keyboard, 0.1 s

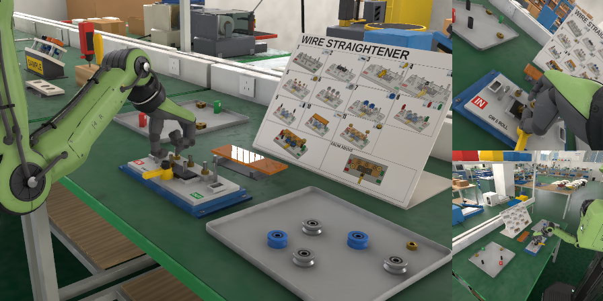R -106 368 944, 0 100 0, 73 0 69, 10, tips 17 29 106, 17 65 108, 7 43 71, -10 41 62. Base. Camera 423, 0 35 94, 100 -1 0

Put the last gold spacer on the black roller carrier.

> d13 r12 s4 e3 l1
